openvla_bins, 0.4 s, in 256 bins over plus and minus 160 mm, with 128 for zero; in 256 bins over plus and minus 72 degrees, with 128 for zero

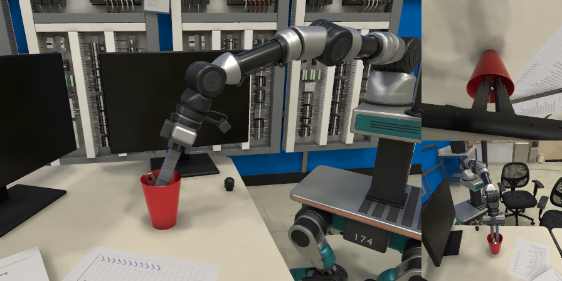R -120 113 692, -40 90 17, 11 23 -97, 14. Camera 416, -1 -95 -31

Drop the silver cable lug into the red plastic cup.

128 136 130 128 128 128 0
